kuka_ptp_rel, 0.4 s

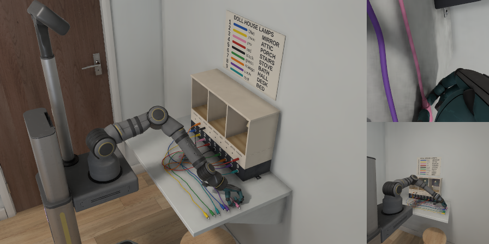R joints -5 74 -52 89 -40 -25 40, 531 -345 0, -2 -59 -81, 100 -5 1, 2, tips 14 28 90, 15 49 91, 6 37 61. Torso joints 559. Base. Camera -234 -1272 1189, 40 74 -54, 88 -47 0

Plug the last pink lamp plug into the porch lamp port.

PTP_REL {A1 -0.81, A2 -4.37, A3 -0.11, A4 2.70, A5 -4.17, A6 -0.58, A7 0.27}
GRIP(0.0)
SET_thumb({thumb_x 0.3, thumb_y 5.5, thumb_z -3.3})
SET_index({index_x 1.1, index_y -4.8, index_z -3.2})
SET_middle({middle_x 0.0, middle_y 0.1, middle_z -2.3})
